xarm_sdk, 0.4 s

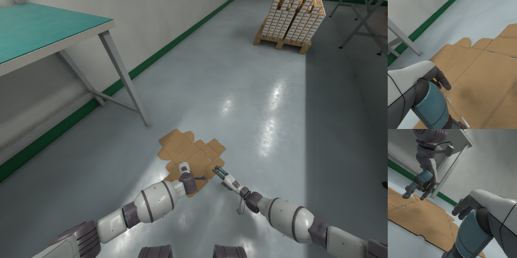R 560 -178 72, 49 41 -77, 58 50 64, 103, tips 21 -4 153, 30 120 155, 6 120 154. L 591 55 60, 0 1 -100, -93 -37 -1, 60, tips 24 -3 153, 21 -113 154, 9 -54 93. Base. Head 0 55. Camera 320 0 996, 57 0 -82, 0 -100 0
right.set_servo_cartesian([560.2, -178.0, 71.9, 140.4, 0.5, 130.5])
right.set_gripper_position(738)
right.move_thumb(21.2, -3.6, 153.4)
right.move_index(29.7, 120.3, 154.9)
right.move_middle(5.8, 119.8, 154.4)
left.set_servo_cartesian([590.8, 55.2, 59.8, -179.6, 0.3, -68.5])
left.set_gripper_position(427)
left.move_thumb(23.6, -3.4, 153.3)
left.move_index(21.2, -112.7, 154.4)
left.move_middle(8.5, -54.5, 92.9)
base.move(0.0, 0.0, 0.0)
head.move(0.0, 55.1)

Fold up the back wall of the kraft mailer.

right.set_servo_cartesian([576.0, -158.9, 65.6, 148.6, 0.3, 131.0])
right.set_gripper_position(850)
right.move_thumb(21.3, -13.2, 151.9)
right.move_index(29.7, 129.5, 153.8)
right.move_middle(5.8, 129.8, 154.4)
left.set_servo_cartesian([689.0, 76.8, 63.8, -179.7, 0.2, -78.9])
left.set_gripper_position(433)
left.move_thumb(21.8, -2.8, 153.0)
left.move_index(21.2, -113.0, 154.3)
left.move_middle(8.5, -54.4, 93.6)
base.move(0.1, 0.0, 0.0)
head.move(0.0, 55.0)
